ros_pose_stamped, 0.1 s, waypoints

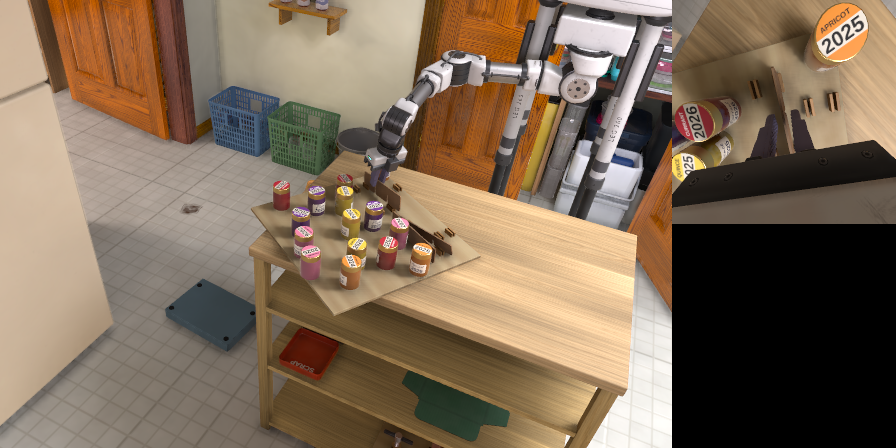R 653 -443 905, -13 -19 -97, -82 57 0, 20. Base. Camera 1973 -10 1783, -73 -31 -60, -43 90 6
pose: {position: {x: 0.6534, y: -0.4434, z: 0.9055}, orientation: {x: 0.462, y: -0.879, z: 0.054, w: 0.104}}
gripper: {position: 0.0204}
base: {forward: 0.0000, left: 0.0000, turn_left: 0.000}

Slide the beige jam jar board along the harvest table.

pose: {position: {x: 0.6553, y: -0.4389, z: 0.9423}, orientation: {x: 0.464, y: -0.883, z: 0.034, w: 0.068}}
